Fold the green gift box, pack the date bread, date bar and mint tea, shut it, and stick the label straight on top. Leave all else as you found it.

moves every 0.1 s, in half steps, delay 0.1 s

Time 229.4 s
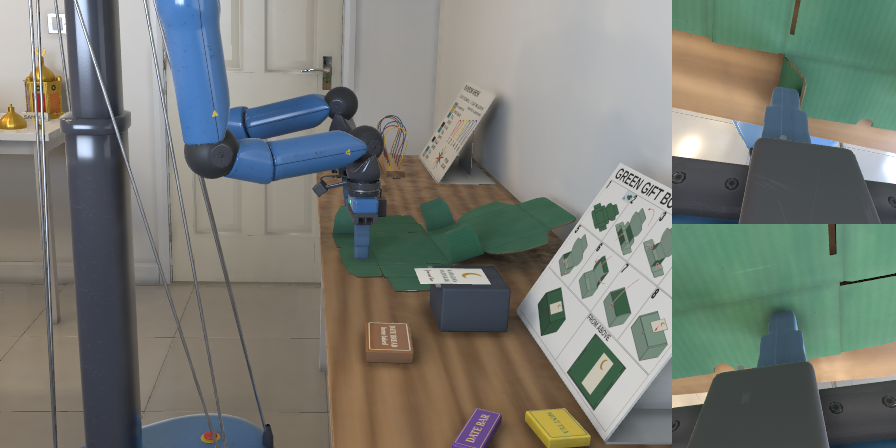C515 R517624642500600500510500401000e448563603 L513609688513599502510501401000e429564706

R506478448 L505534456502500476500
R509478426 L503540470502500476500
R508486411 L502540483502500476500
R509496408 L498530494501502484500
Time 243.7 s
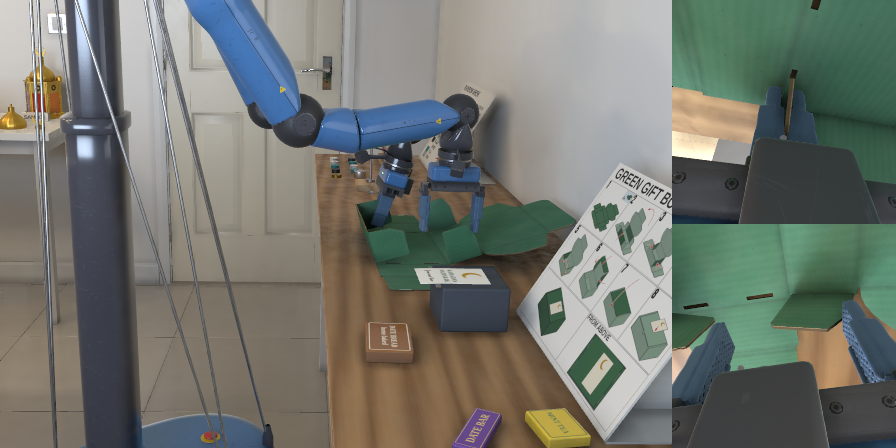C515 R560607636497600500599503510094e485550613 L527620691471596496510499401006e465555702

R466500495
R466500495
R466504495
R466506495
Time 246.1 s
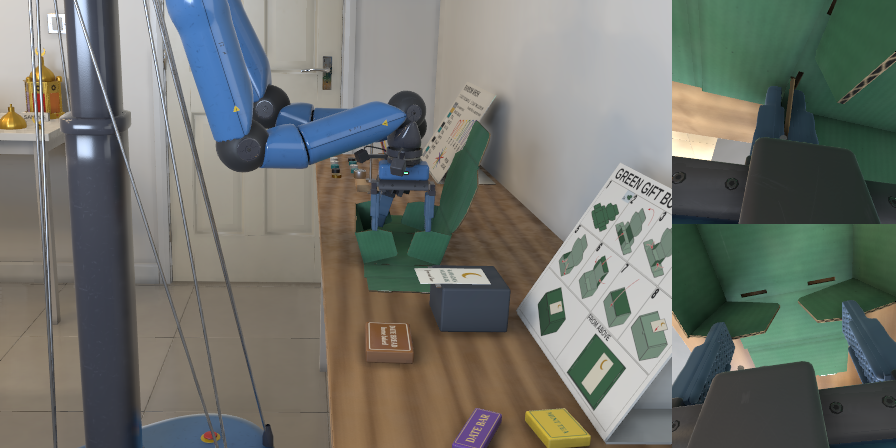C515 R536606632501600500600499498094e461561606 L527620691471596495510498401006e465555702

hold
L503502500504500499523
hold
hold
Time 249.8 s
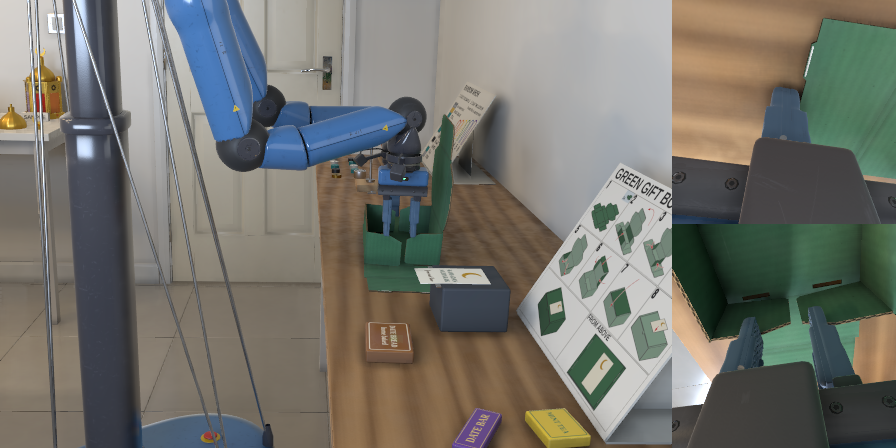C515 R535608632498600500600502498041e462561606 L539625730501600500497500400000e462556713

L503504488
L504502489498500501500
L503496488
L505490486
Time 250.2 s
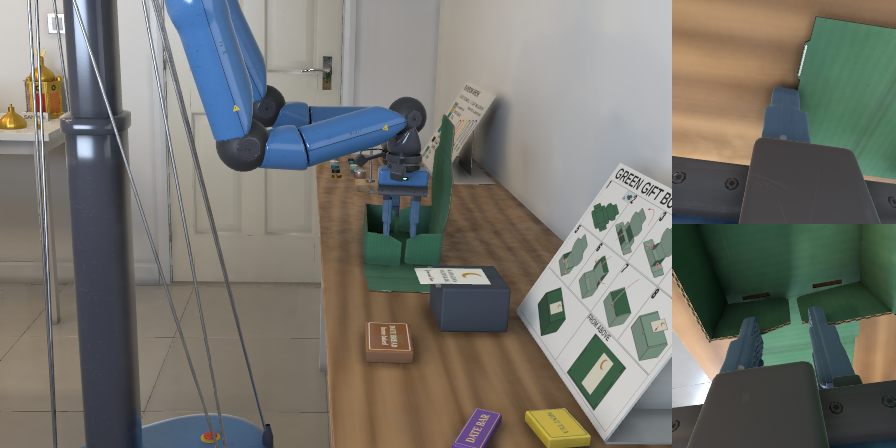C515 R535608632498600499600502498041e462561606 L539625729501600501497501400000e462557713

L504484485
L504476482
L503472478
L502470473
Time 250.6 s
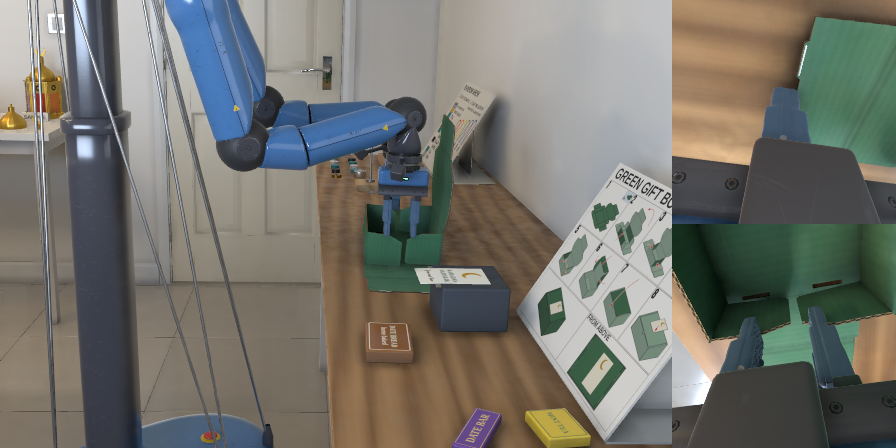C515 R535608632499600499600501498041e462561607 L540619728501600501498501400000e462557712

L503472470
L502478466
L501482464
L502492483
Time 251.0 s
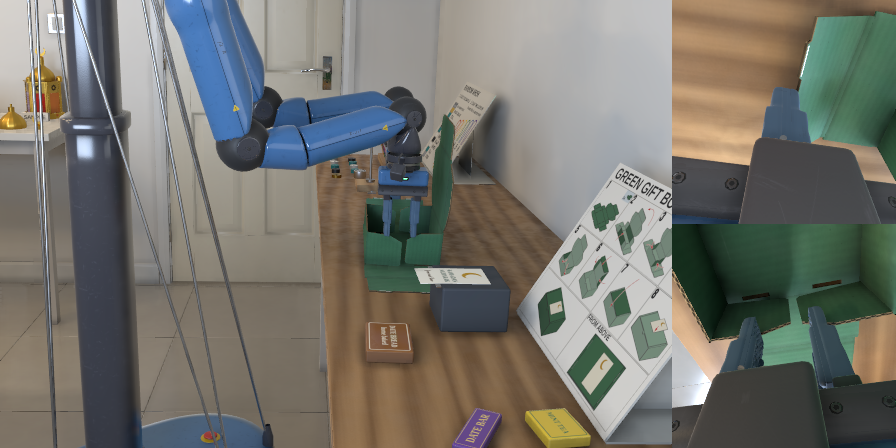C515 R535608632499600499600501498041e462561606 L540613724501600501498501400000e461557711

L503510520
L505526544
L506536545
L504544529
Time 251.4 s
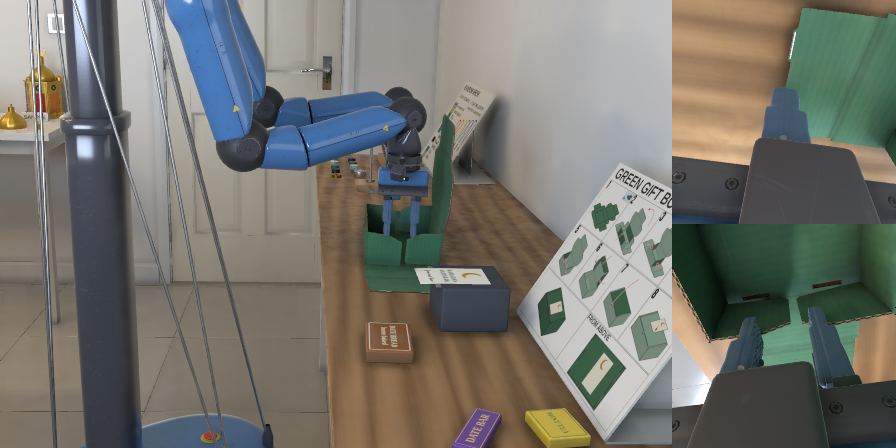C515 R536608632499600500600501498041e462561606 L540614728500600500497500400000e462557712

L504548509
L505540496
L504524489
L505510484
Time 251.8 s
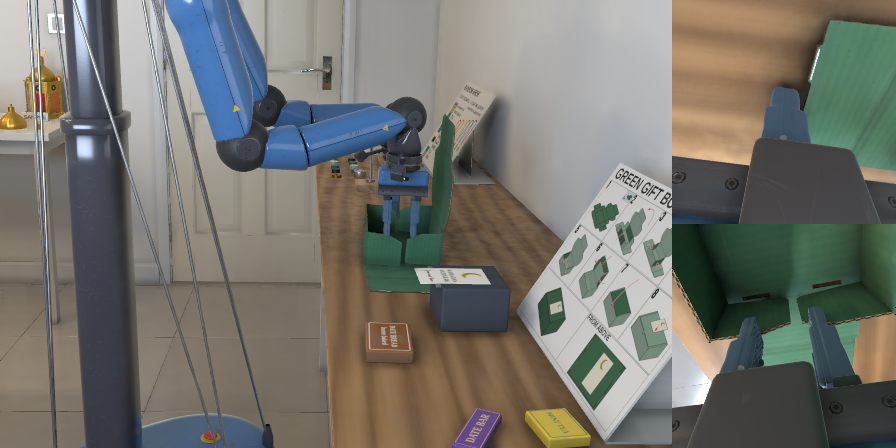C515 R536608632499600500600501498041e462561606 L540623730500600500497500400000e462556714

L503502480
L503484480496500501500
L503460470484500502500
L502452463476502501516
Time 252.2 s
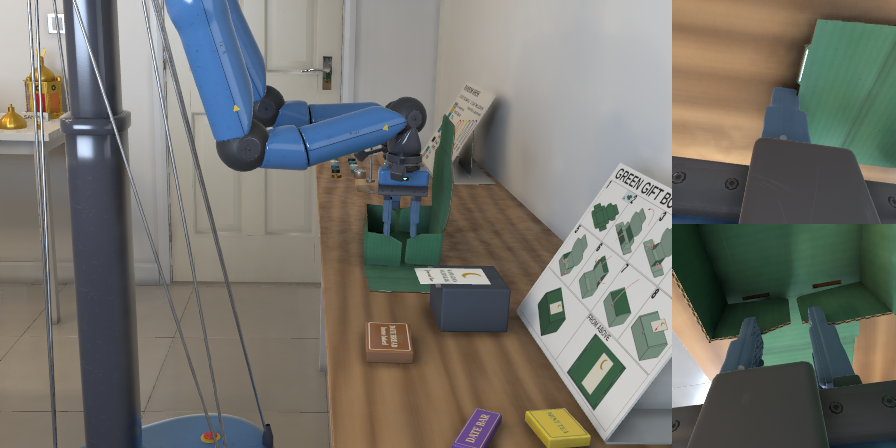C515 R536608632499600499600501498041e462561606 L540620727500600497498497400000e462557713

L502458463475502496500
L502464463472498493534
L502466459470498490500
L500474457470498487540
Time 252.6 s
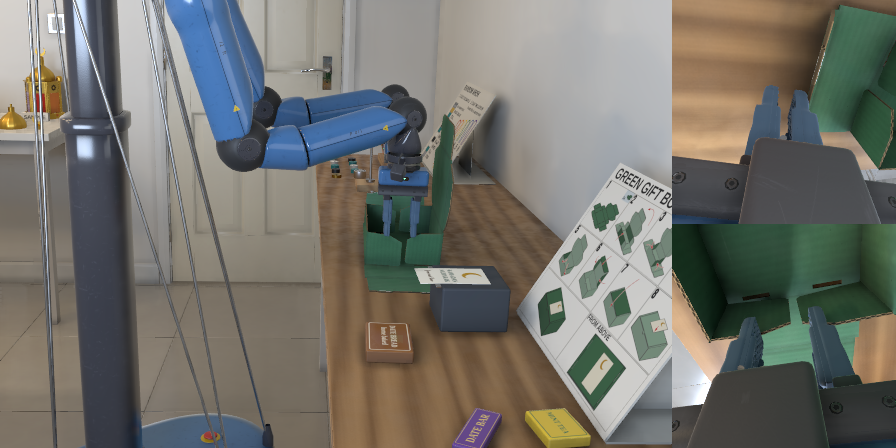C515 R535608632498600499600502498041e462561606 L539610719505597478497478403019e460557714

L502482459472496486500
R506526501502502496500 L502492456475494486526
R506526501 L505498454479494488500
L504504449482494489505
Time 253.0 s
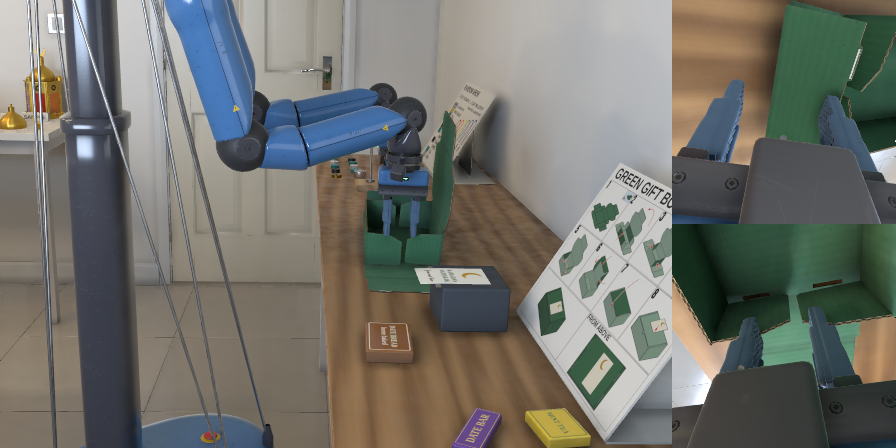C515 R535608632498600500600502497041e462561606 L539606709516590459497459409066e454560713

L502510446486494488500
L503510440492494489493
L503506438498492487500
L504500435505492484479
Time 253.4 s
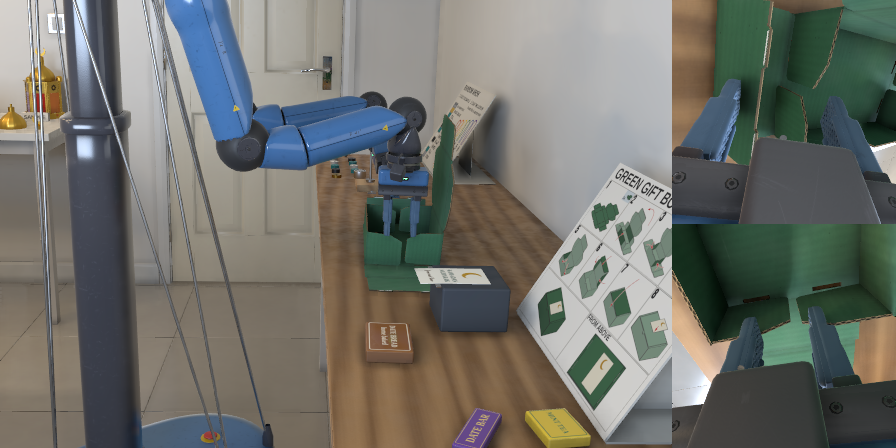C515 R536608632499600500600501497041e462561606 L539607698527584453497452412069e446562710

L503494438514492485500
L504492455513494488500
L504498479
L505502496502500499500
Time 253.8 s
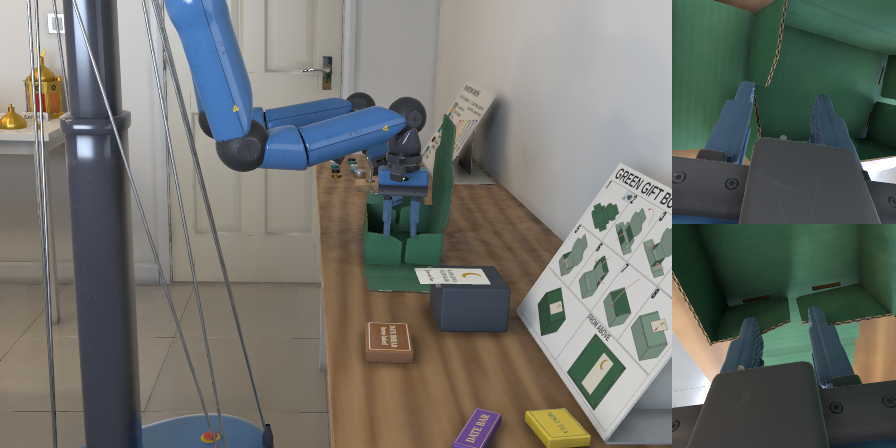C515 R536608632499600501600501497041e462561606 L538606686538584462497460409049e437563706

hold
hold
hold
hold
L508506497
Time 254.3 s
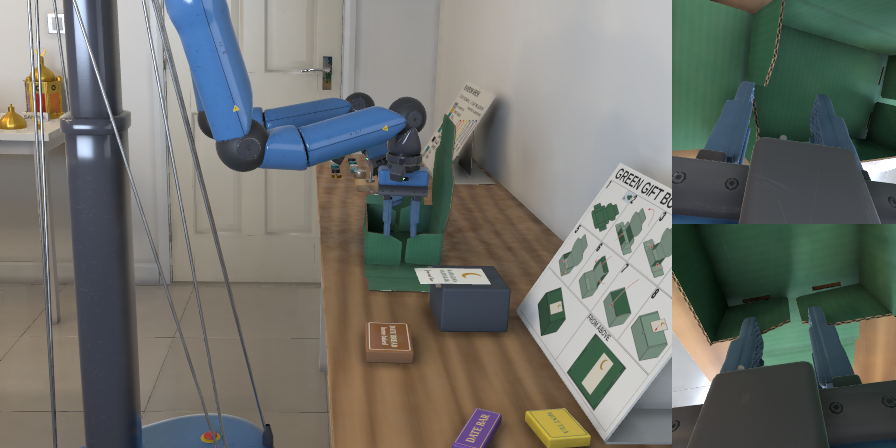C515 R536608632499600500600501497041e462561606 L538606686538584462497460408049e437563706

L510506497
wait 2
L504504499
hold
L504500499
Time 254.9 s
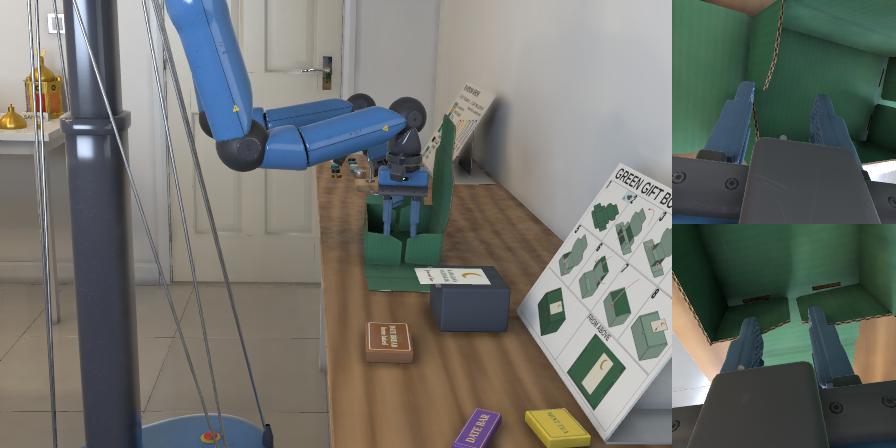C515 R536608632499600500600501497041e462561606 L539606686538584462497460408049e437563706

L504492505
L503482510
L502474513
L502466519
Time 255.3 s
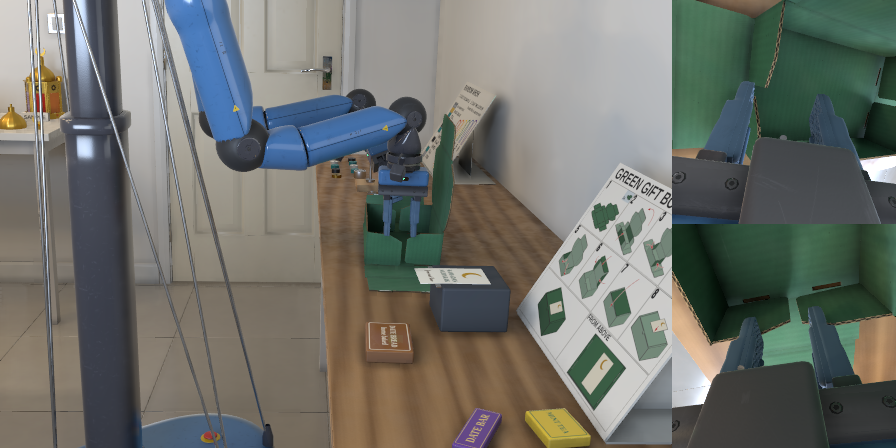C515 R536608632499600500600501497041e462561606 L538603688538584462497460409049e437563706

L502454523
L500446527
L500440530
L502450526
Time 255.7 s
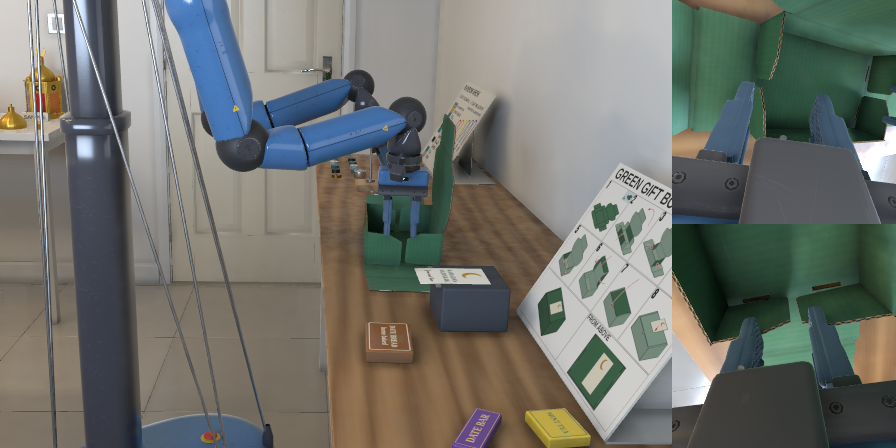C515 R536608632499600500600501497041e462561606 L537592693538584462497460409049e439563707

L504476512
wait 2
L504504499
hold
L506506511501500504460
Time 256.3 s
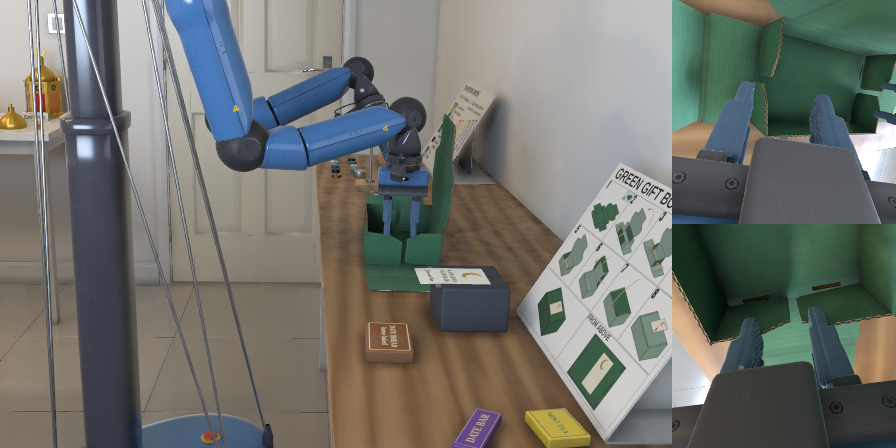C515 R536608632499600500600501497041e462561606 L537586696538584462497460408049e440563708

L510510533502504513460
L511516552502508519460
L511522562503508520500
L512526566503508520460
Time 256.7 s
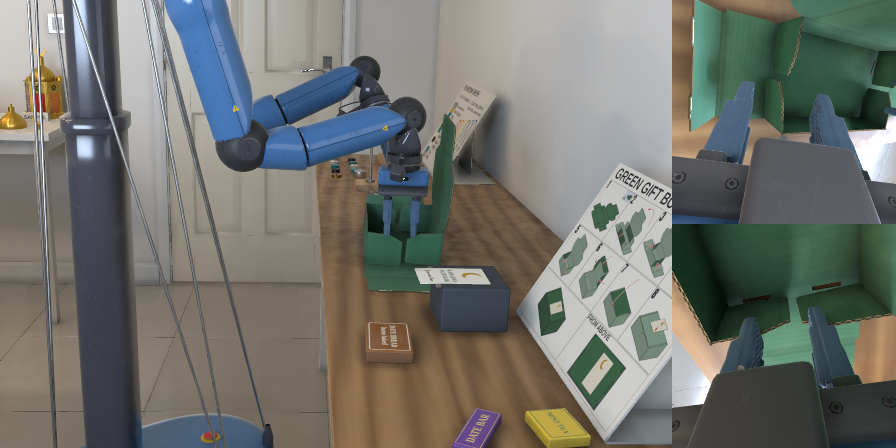C515 R536608632499600501600501497041e462561606 L538588703530587461497460408044e446562710

L512528566503508520470
L510532563503508520500
L510538560503508520500
L509544556503508520500
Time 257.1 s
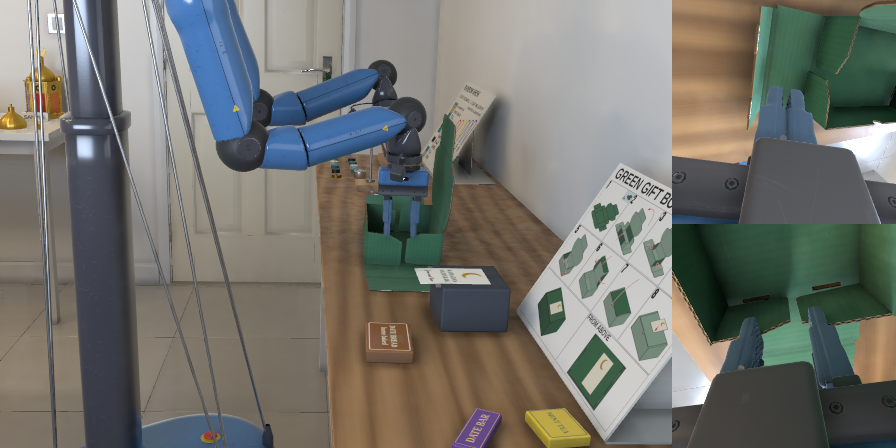C515 R536608632499600500600501497041e462561606 L539594718514591461497461408000e457558716

L507550550504508519500
L509558538504506515500
L509564526
L508564507
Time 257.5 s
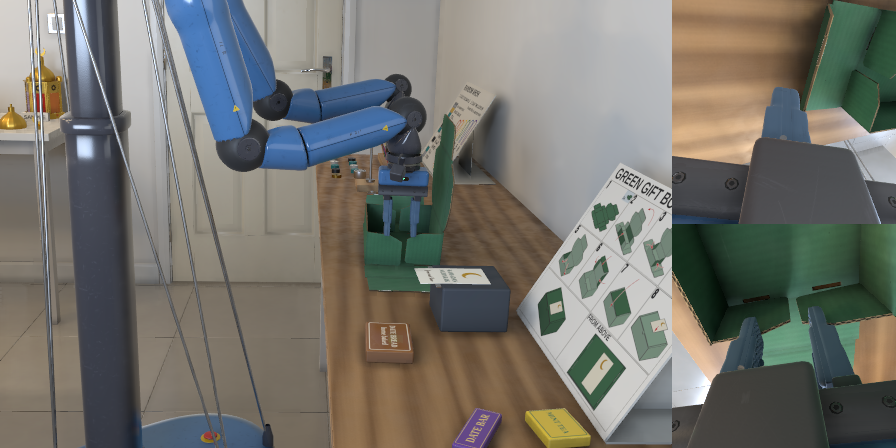C515 R536608632499600500600501497041e462561606 L540605729499593462497462408000e467553722

L505558486
L504542475507500500500
L505518476523500500500
L506502481534500499500
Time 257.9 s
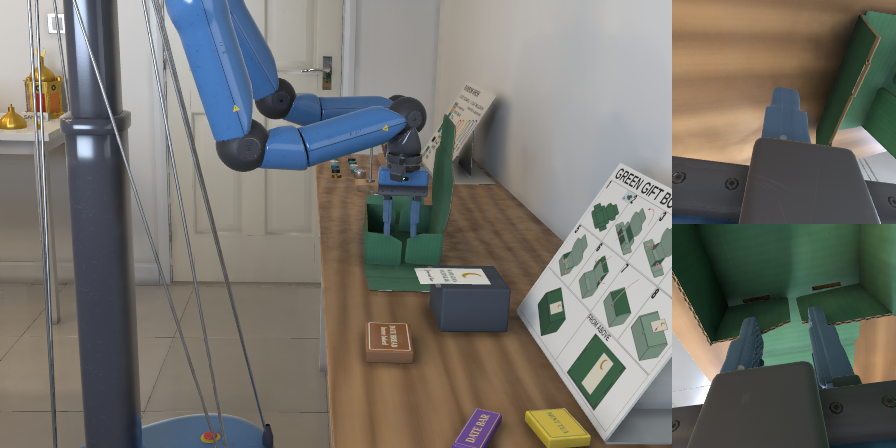C515 R536608632499600500600501497041e462561606 L540617727499593464497464407000e467553721

L504498482539500498500
L503490480526500498516
L504476475501498494500
L503468468480498493534
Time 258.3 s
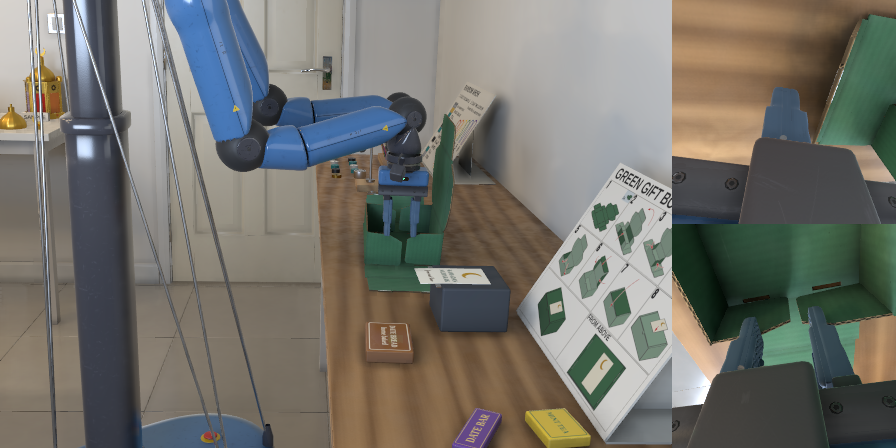C515 R536608632499600501600501497041e462561606 L540616723500599488497488401000e463556714

L504466462471498492500
L503472458469496488536
L503482458472494486500
L503490458476494485521
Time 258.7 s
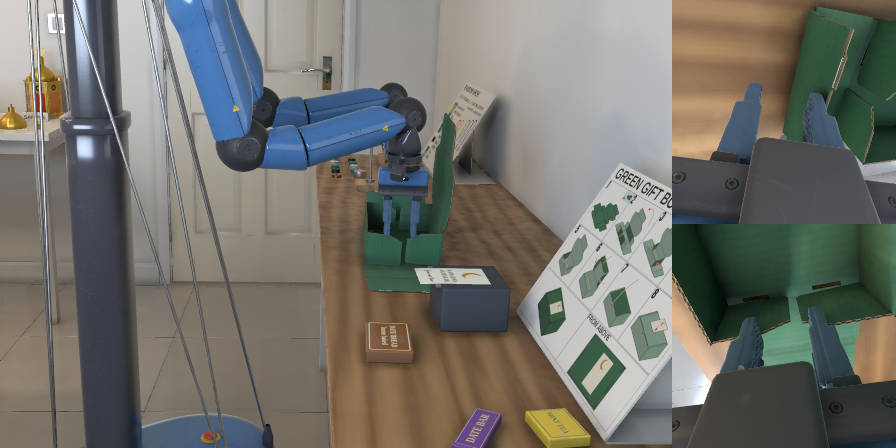C515 R536608632499600500600501497041e462561606 L540608715508595470497470405045e459558714

L504498455479496486500
L503506450482496489505
L504510445487494490500
L503510440492492489492
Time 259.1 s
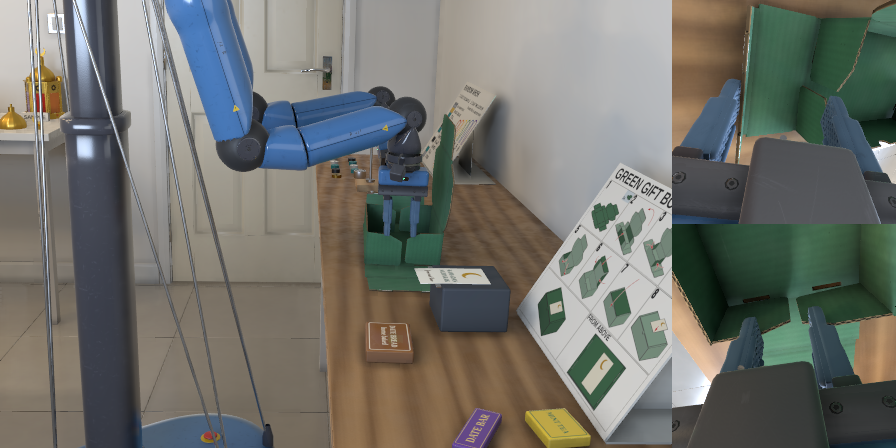C515 R536608632499600500600501497041e462561606 L540607705520587455497455411070e452560712

L503504438495492486500
L502500436504492485478
L503494438514492485500
L504492452515494486500
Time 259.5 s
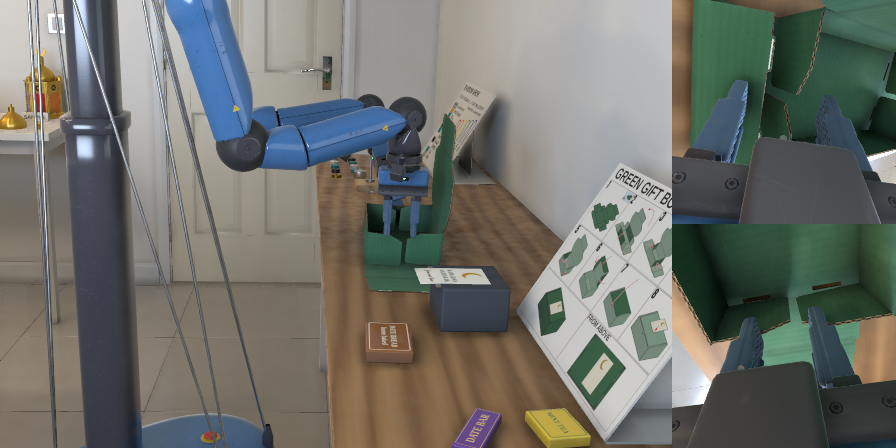C515 R536608632499600500600501497041e462561606 L539607692532584455497454411052e442562708

L505496476
hold
L506504501500500500500
hold
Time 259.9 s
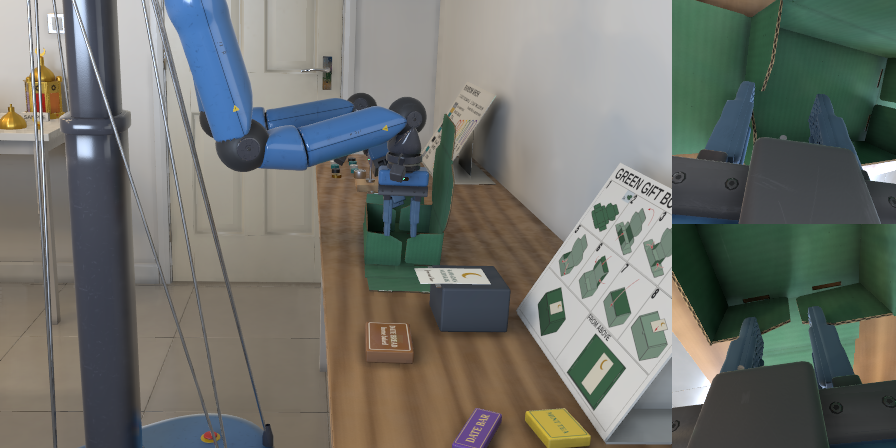C515 R536608632499600501600501497041e462561606 L539606686538584462497460408048e438563706

hold
hold
L504496502
L503486508
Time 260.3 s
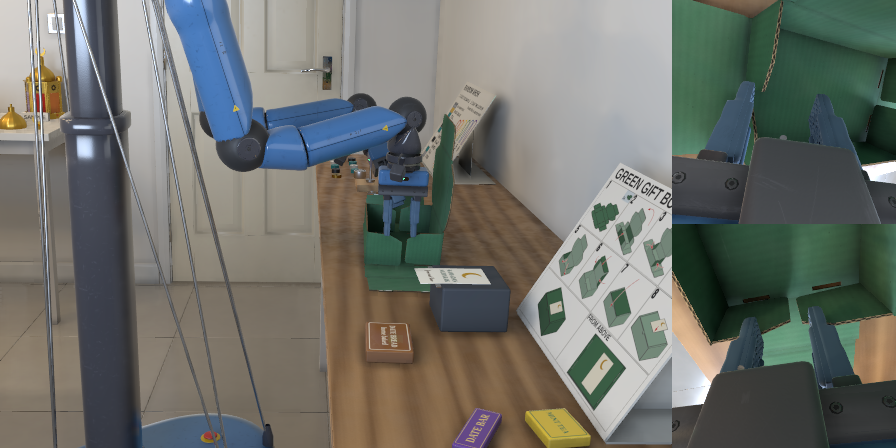C515 R536608632499600500600501497041e462561606 L539606686538584462497460408048e438563706

L502476513
L502468516
L501460522
L501450524
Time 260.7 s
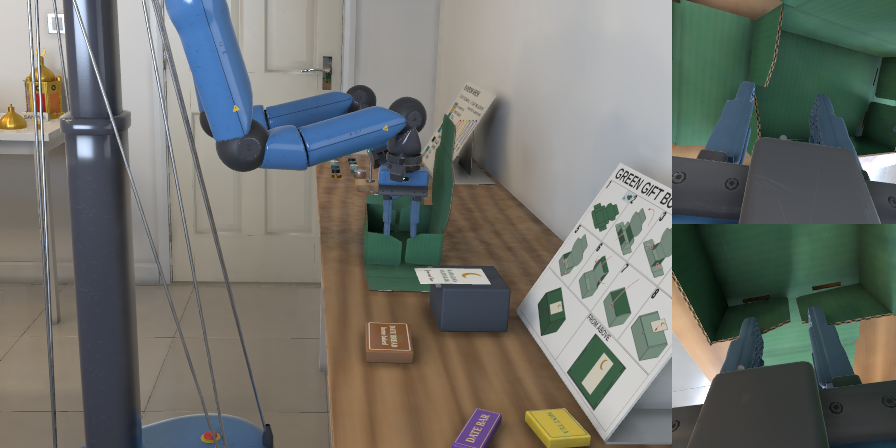C515 R536608632499600500600501497041e462561606 L539600689538584462497460408048e438563707

L500442530
L500442530
L502466519
hold
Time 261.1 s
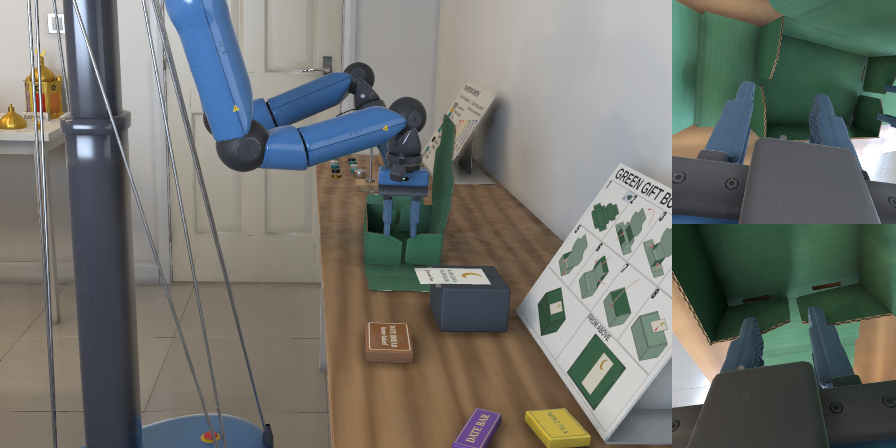C515 R536608632499600500600501497041e462561606 L538589694539584462497460408048e440563708

hold
hold
L506502498
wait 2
L507500500
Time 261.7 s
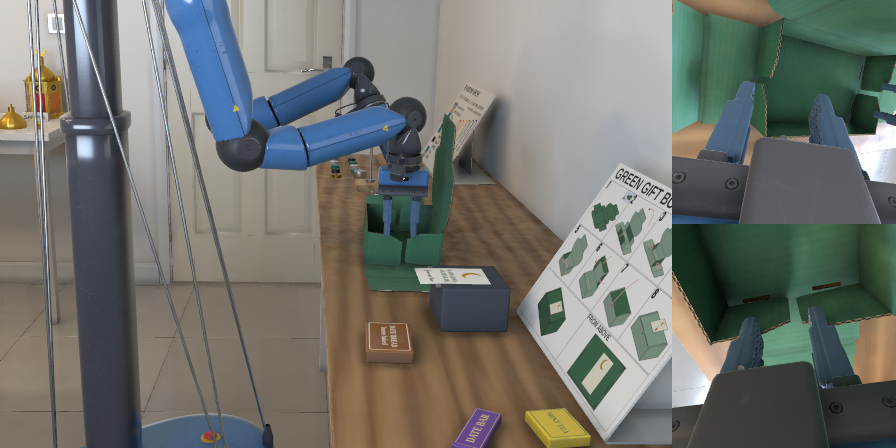C515 R536608632499600500600501497041e462561606 L537586696538584462497460408048e441563708

hold
L506502498
hold
hold
L507508522500504510460
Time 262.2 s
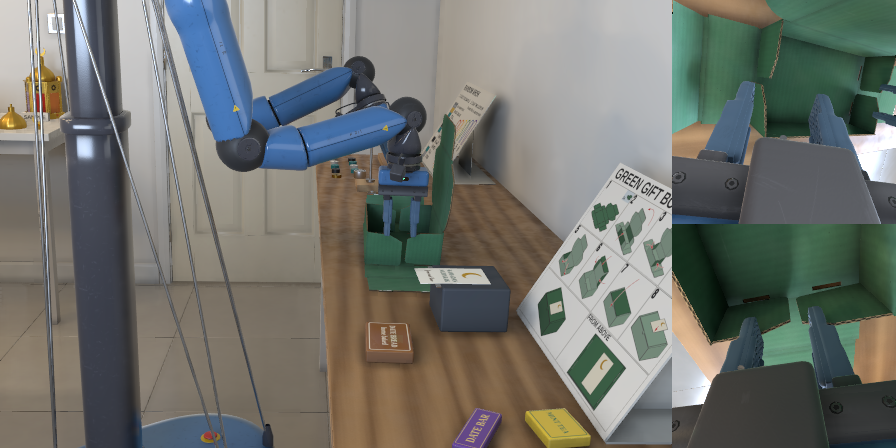C515 R536608632499600500600501497041e462561606 L538586696538584462497460408048e441563708

L509516548502506519460
L510520563503508520460
L510524567503508520460
L510526567503508520500
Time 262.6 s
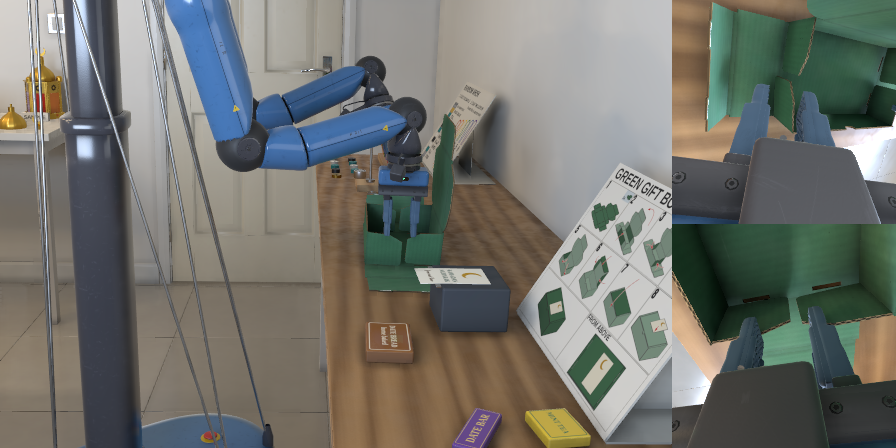C515 R536608632499600500600501497041e462561606 L539589707526588461497460408019e448561711

L510530563503508520500
L508536561503508520500
L509542558503508520500
L508548551504508519500
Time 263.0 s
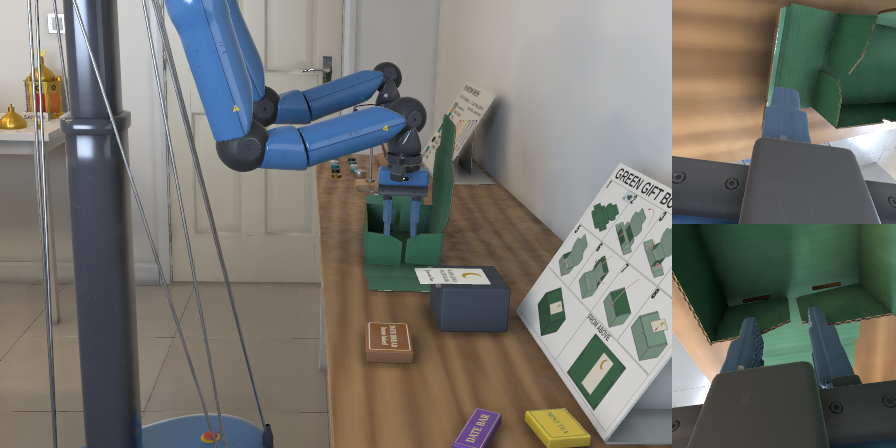C515 R536608632499600500600501497041e462561606 L540595719512591461497461408000e459557717

L508554544503506518500
L508562531503504510500
L508568517
L506562495
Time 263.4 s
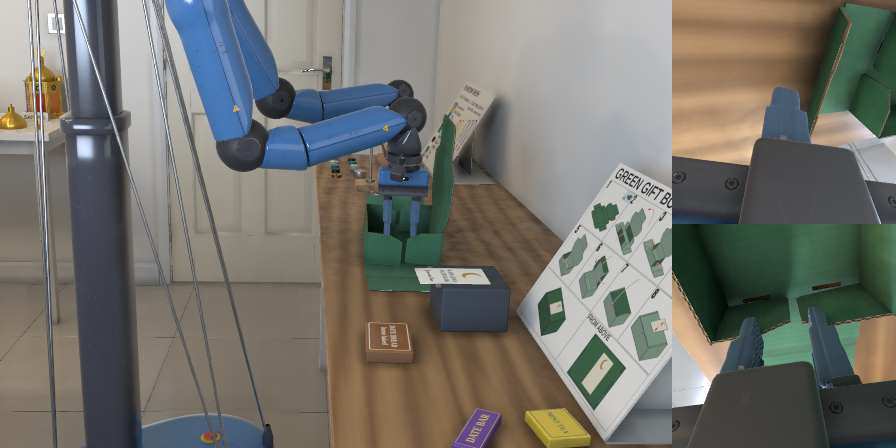C515 R536608632499600500600501497041e462561606 L540609730498593462497462408000e468553722

L505550476504500499500
L504528475517500500500
L504506479530498500500
L504496479536498498500
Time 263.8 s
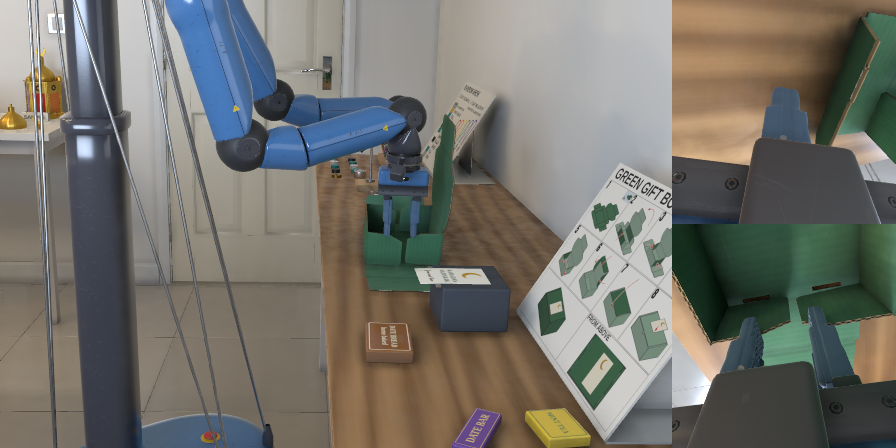C515 R536608632499600500600501497041e462561606 L541617726499596471497471404000e467554720

L503494480533500498516
L503482478512500496500
L504470472488500494534
L504468465474498492500
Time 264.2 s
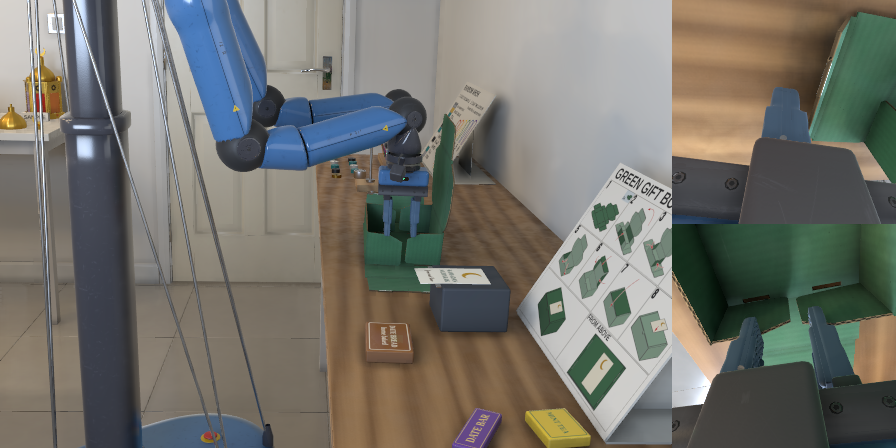C515 R536608632499600501600501497041e462561606 L540614722501599487497487401000e462557713

L503470460470496490540
L503478458470496487530
L505486456474494485530
L504496455478494487500
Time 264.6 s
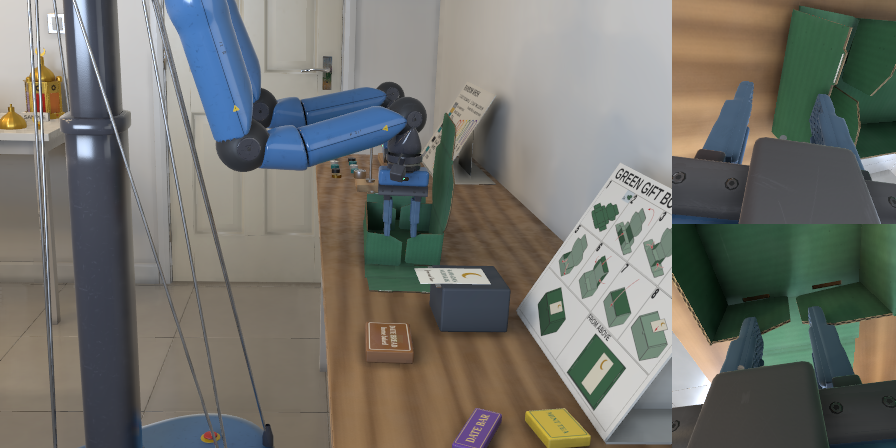C515 R536608632499600500600501497041e462561606 L540607713512593465497465406058e458558714

L502502453480494487505
L503508448484494489500
L502512443489494488493
L504506439495494486500
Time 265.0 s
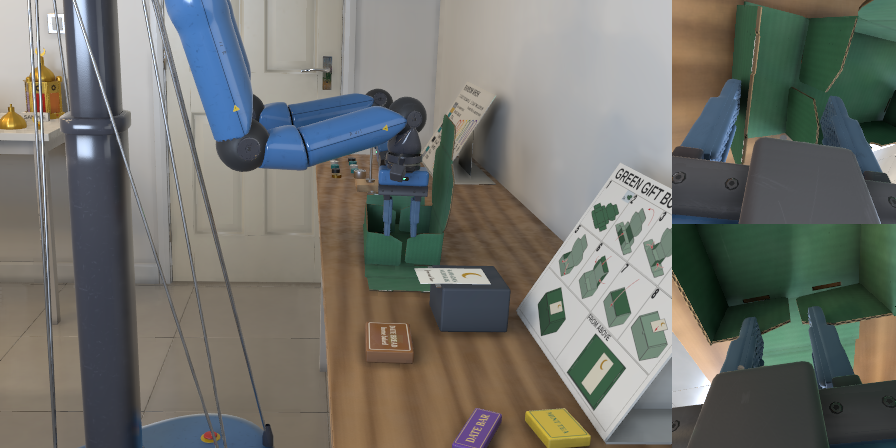C515 R536608632499600500600501497041e462561606 L540607702523586454498453412070e450561711

L502502436500492487479
L503496438509492486500
L502494443515494484500
L504496465512496489500
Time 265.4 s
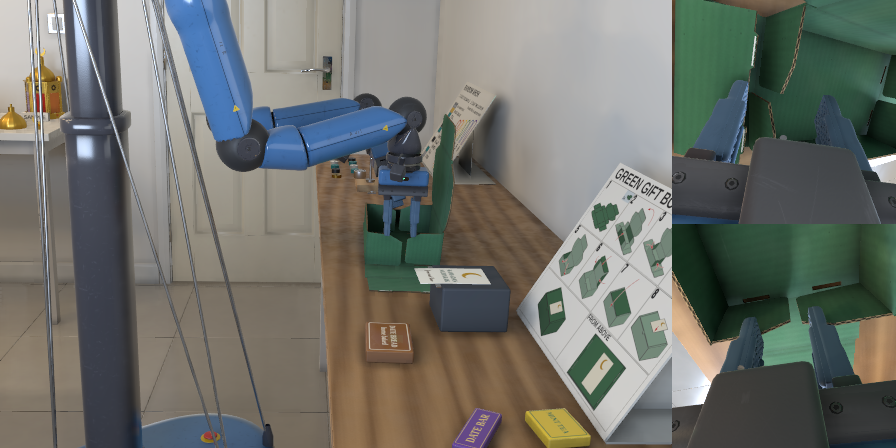C515 R536608632499600500600501497041e462561606 L539606689535584459497457410052e441563707

hold
hold
hold
L504502499
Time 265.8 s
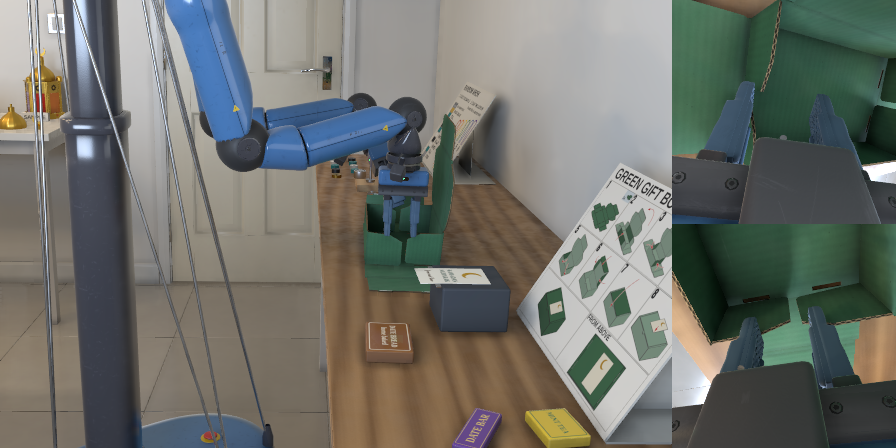C515 R536608632499600500600501497041e462561606 L539606686538584462497460408049e438563706

hold
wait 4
L504504499
L503506500
hold
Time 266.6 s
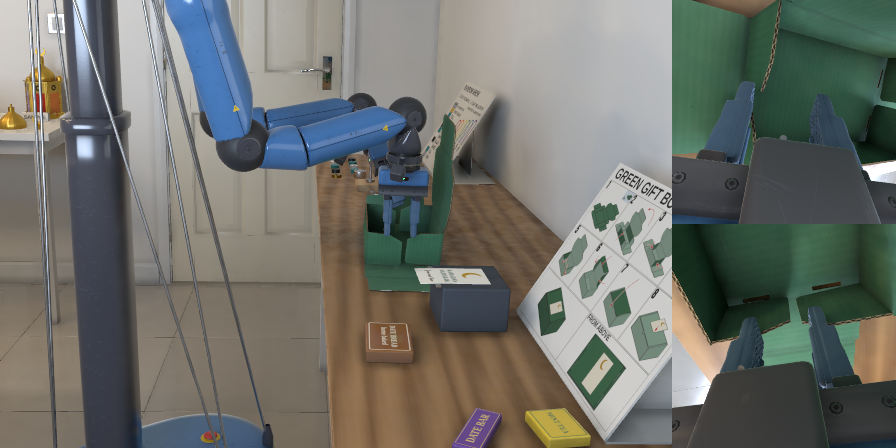C515 R536608632499600500600501497041e462561606 L539606686538584462497460408049e438563706

hold
hold
L505494504
L503486508
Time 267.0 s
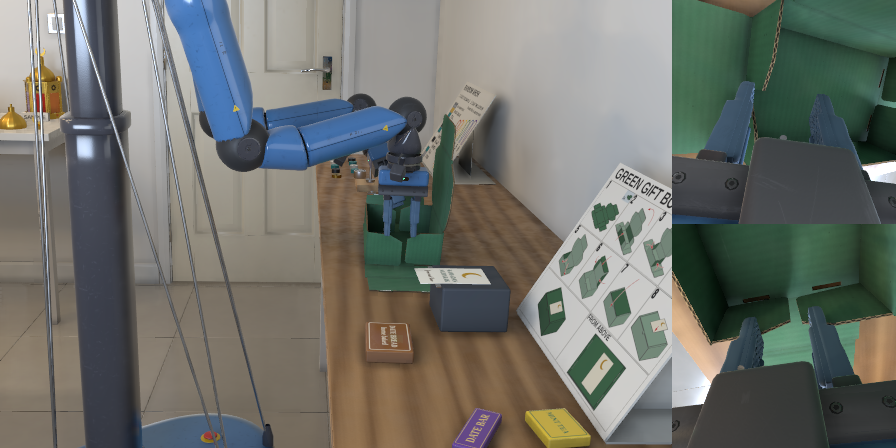C515 R536608632499600500600501497041e462561606 L539606686538584462497460408049e438563706

L503476510
L502468516
L501458522
L502450526
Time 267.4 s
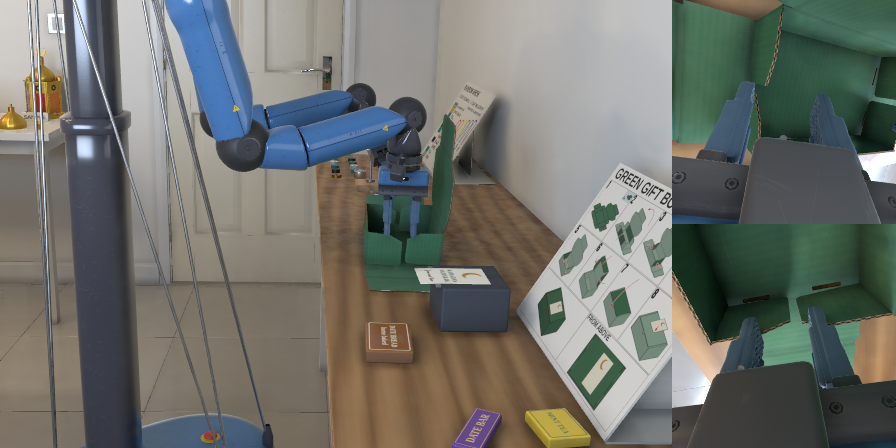C515 R536608632499600500600501497041e462561606 L538599689538584462497460408049e438563707

L500442530
L500442530
L502466519
hold
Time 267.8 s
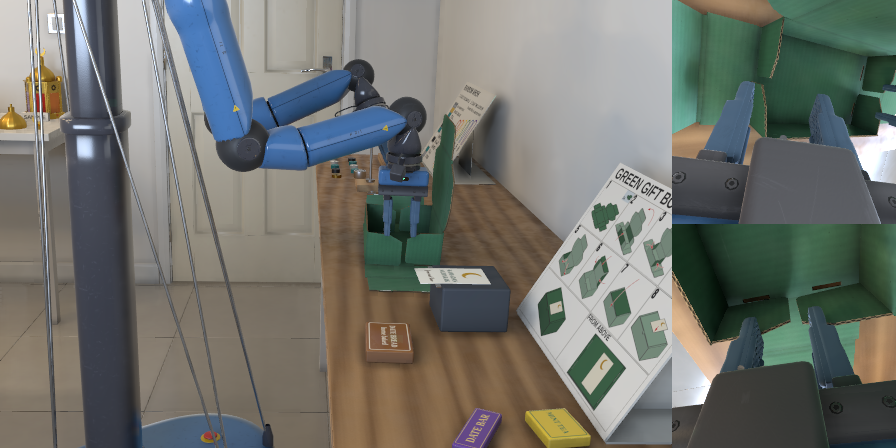C515 R536608632499600500600501497041e462561606 L537587696539584462497460408049e440563708

L506502498
hold
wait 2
L508508524500502510460
L510514550502506519460
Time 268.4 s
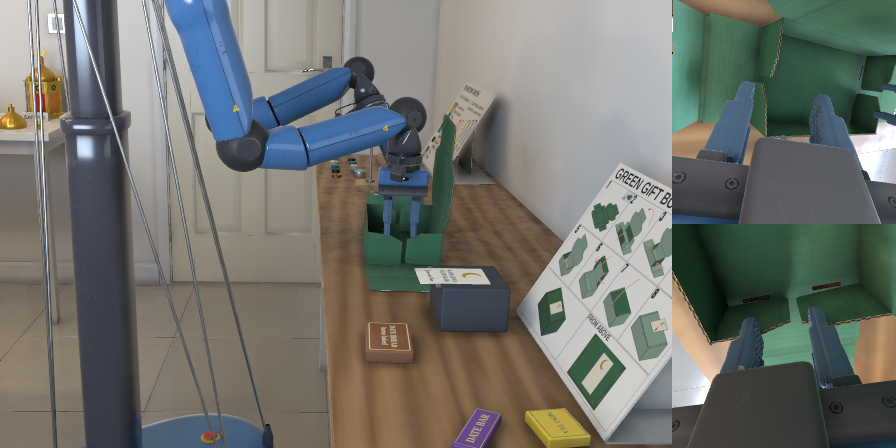C515 R536608632499600500600501497041e462561606 L537586696538584462497460408049e441563708

L511520562503508520460
L509524566503508520460
L509526566503508520469
L511530564503508520500
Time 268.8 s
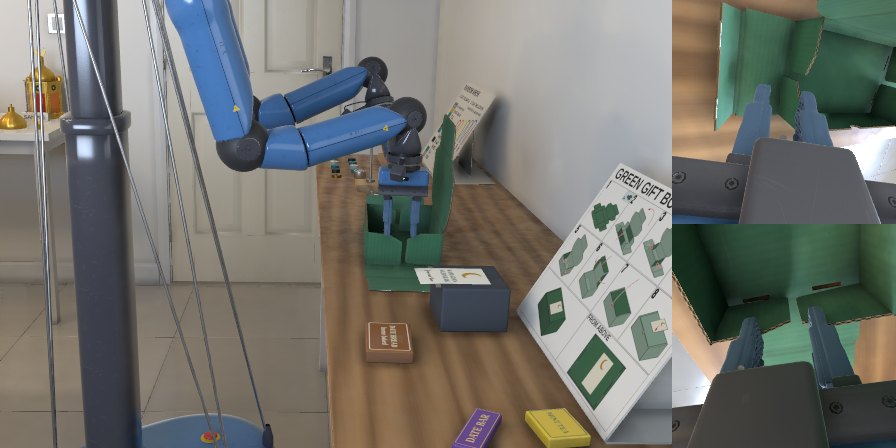C515 R536608632499600500600501497041e462561606 L538589707526589461498461408023e451560712

L510536563503508520500
L509542558503508520500
L508548551502508519500
L508554544502508516500
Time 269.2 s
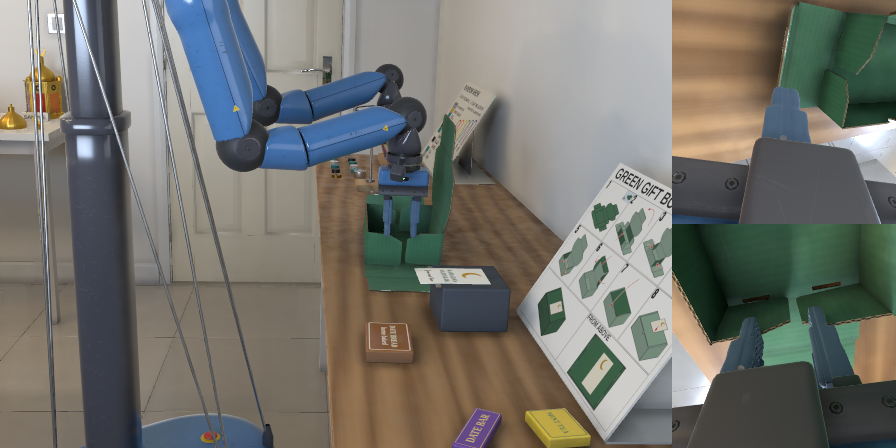C515 R536608632499600500600501497041e462561606 L540598723507592461497462408000e462556718

L507562532503504510500
L506566515
L505562494
L506550478504500499500
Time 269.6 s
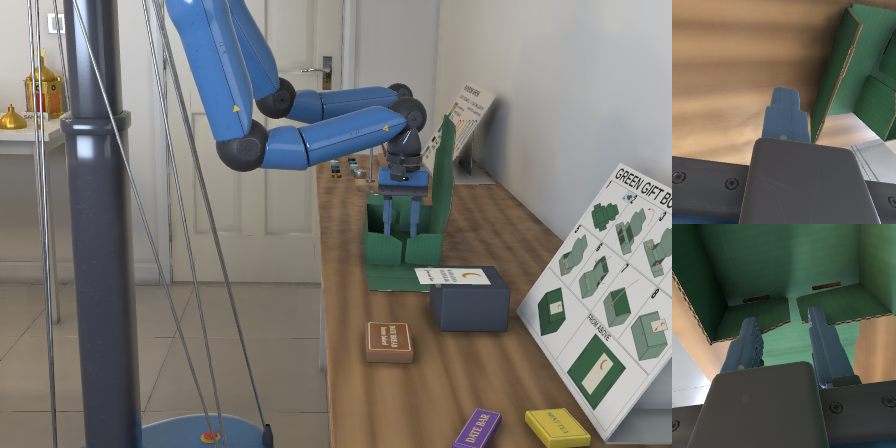C515 R536608632499600500600501497041e462561606 L540611730498592462497462408000e468553722

L505528476517500500500
L504506479532500499500
L503498480537500500500
L506494481533498498516
